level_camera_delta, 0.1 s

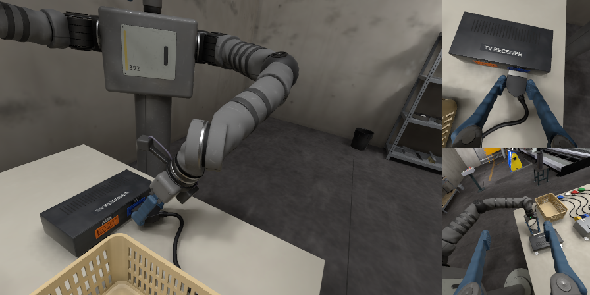R -269 -44 611, 74 51 -45, -58 13 -81, 124. L -118 388 419, -47 85 25, 47 0 88, 47. Camera 431, 6 44 89, 99 -13 0

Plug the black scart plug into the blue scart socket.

L494500503500500500490
